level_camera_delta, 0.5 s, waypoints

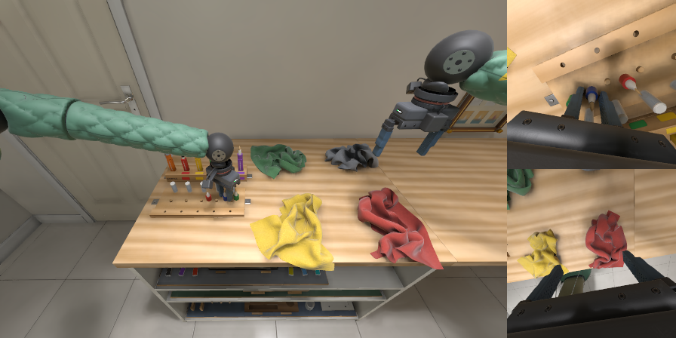R 382 273 402, 0 100 0, 100 0 3, 110. L -103 509 460, 0 100 0, -82 0 57, 29. Base. Camera 533, 0 64 77, 100 0 0

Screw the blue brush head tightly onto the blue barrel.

R500500500 L500501500500500500471 B500500500
